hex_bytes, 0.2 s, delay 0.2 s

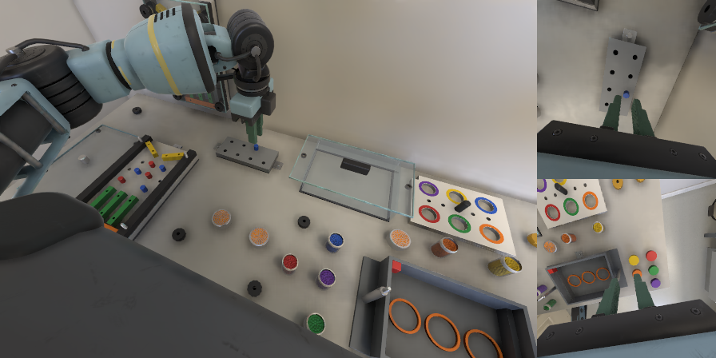R 428 248 -10, 0 100 0, 91 0 -40, 26. L -32 364 405, 0 100 0, 39 0 92, 20. Base. Camera 430, 0 80 60, 100 0 0

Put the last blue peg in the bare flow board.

800800800800800800C3C7FF7FC8C680080080ED20800800800
